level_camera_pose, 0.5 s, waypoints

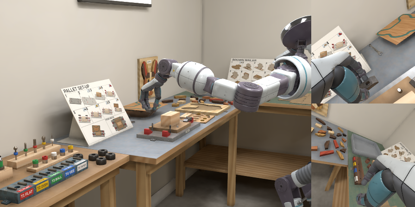R 874 331 2935, 0 100 -1, -57 1 82, 14, tips 22 34 153, 23 82 155, 8 55 93. L -28 425 2186, -1 100 0, 86 1 -51, 19, tips 21 -37 153, 34 -78 155, 10 -75 155. Base. Camera 555, 0 18 98, 100 1 0
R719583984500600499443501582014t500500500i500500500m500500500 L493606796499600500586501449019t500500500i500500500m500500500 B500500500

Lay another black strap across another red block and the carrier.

Rt499500500m500500499 L494614773499600500590501456005t503482495i498508498m499508497
